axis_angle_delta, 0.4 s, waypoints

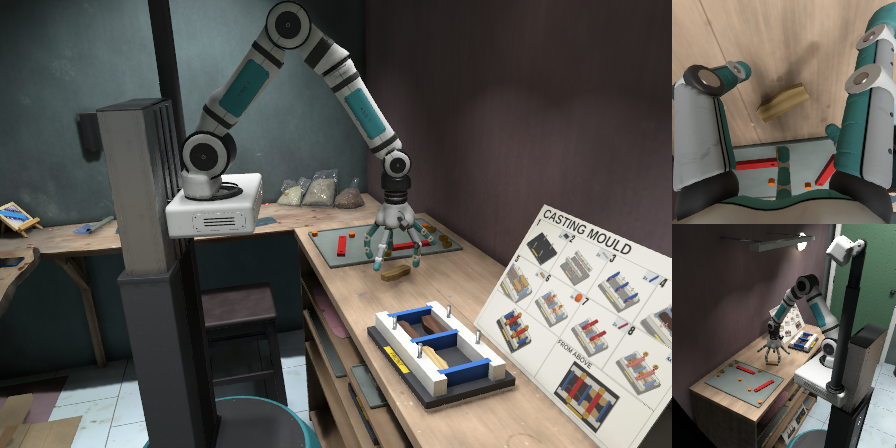R 522 -23 67, 0 0 -100, -61 79 0, 120, tips 0 -69 147, 109 -35 133, 40 55 147, -40 55 147, -113 -36 129. Base. Camera 295 -1234 584, 6 94 -33, 100 -7 -3

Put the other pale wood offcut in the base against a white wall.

position: -0.4 0.1 -0.6; rotation: -0.07 0.30 -0.95 0.1; gripper: 9.3; thumb: 0.0 1.2 0.0; index: 0.3 -0.1 -0.4; middle: -0.9 -1.3 0.0; ring: 0.9 -1.3 0.0; little: 0.0 0.0 0.1
base: 0.0 0.0 0.0
